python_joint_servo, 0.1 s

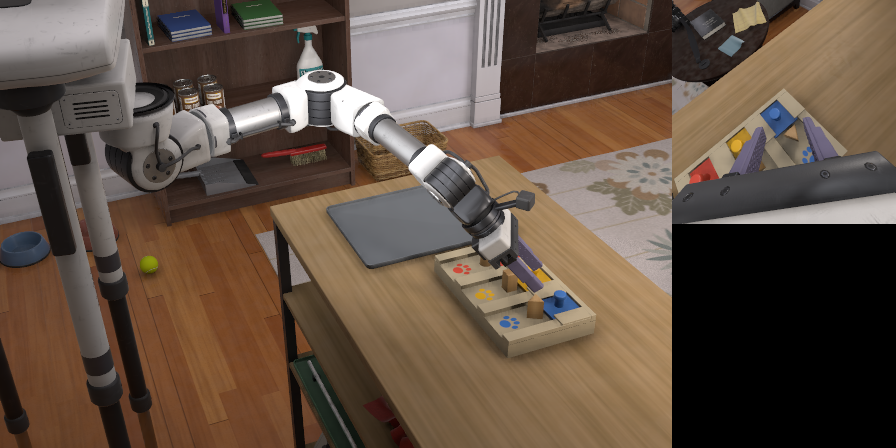R joints -29 91 95 99 124 61 -61, 869 -227 115, 62 -22 -75, -33 -94 0, 52. Torso joints 626. Base. Camera 374 -1357 966, 12 84 -53, 99 -16 -4
arm.servo_j([-0.510, 1.597, 1.650, 1.724, 2.172, 1.070, -1.059])
arm.gripper.move(0.052)
torso.move(0.626)
base.move(0.000, 0.000, 0.000)

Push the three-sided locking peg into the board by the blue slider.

arm.servo_j([-0.579, 1.632, 1.615, 1.811, 2.152, 1.093, -1.064])
arm.gripper.move(0.092)
